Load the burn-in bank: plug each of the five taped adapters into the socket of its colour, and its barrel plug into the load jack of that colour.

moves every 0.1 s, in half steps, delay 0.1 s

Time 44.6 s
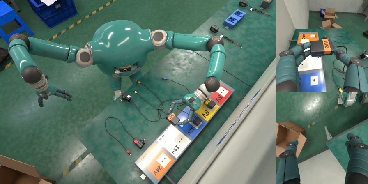C560 R383710358500600500596500527126t500425646i512574647m488574647e342666419 L537714335427546449442497581054t500536645i512464646m488465646e601694436

B534467499
B532469500
B528472500
B524476499
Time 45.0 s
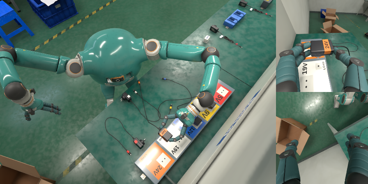C560 R373710340500600500596500527126t500425646i512574647m488574647e332666401 L527714316427546450442497581054t500536645i512464646m488465646e591694417

L501498504 B521480499
B517484499
B511489500
B506494500
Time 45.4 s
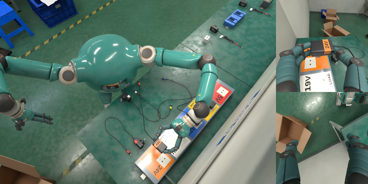C560 R366710328500600500596500527126t500425646i512574647m488574647e325666390 L520714304427546450442497582054t500536645i512464646m488465646e584694405

hold
hold
hold
hold
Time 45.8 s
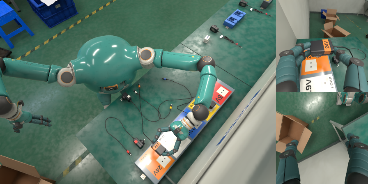C560 R365710326500600500596500527126t500425646i512574647m488574647e324666388 L519714302427546450442497582054t500536645i512464646m488465646e583694403

hold
hold
L506518495
L511536488
